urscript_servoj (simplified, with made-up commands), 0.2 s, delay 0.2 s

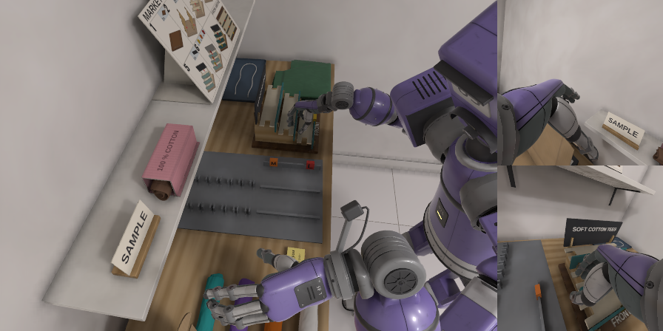R joints -11 30 42 130 28 -74 54, 329 -473 153, 32 15 -93, 55 -83 6, 34, tips 15 22 124, 23 71 125, 7 71 126, -10 40 66. L joints 74 34 -13 126 24 -96 82, 551 206 518, 70 -46 -55, -68 -66 -31, 96, tips 15 12 123, 21 -106 124, 4 -106 125, -13 -107 122. Torso joints 486. Base. Camera 525 405 1026, -1 -63 -77, -100 7 -5
right: servoj([-0.1979, 0.5278, 0.7350, 2.2696, 0.4964, -1.2906, 0.9381])
right: rq_move(164)
right: set_thumb([0.015, 0.022, 0.124])
right: set_index([0.023, 0.071, 0.125])
right: set_middle([0.007, 0.071, 0.126])
right: set_ring([-0.010, 0.040, 0.066])
left: servoj([1.2854, 0.5950, -0.2217, 2.1997, 0.4233, -1.6746, 1.4323])
left: rq_move(0)
left: set_thumb([0.015, 0.012, 0.123])
left: set_index([0.021, -0.106, 0.124])
left: set_middle([0.004, -0.106, 0.125])
left: set_ring([-0.013, -0.107, 0.122])
set_torso([0.486])
set_base([0.000, 0.000, 0.0000])

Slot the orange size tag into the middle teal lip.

right: servoj([0.0513, 0.4075, 0.4004, 2.2527, -0.0227, -1.4957, 1.2618])
right: rq_move(165)
left: servoj([1.2847, 0.5951, -0.2206, 2.2000, 0.4245, -1.6738, 1.4321])
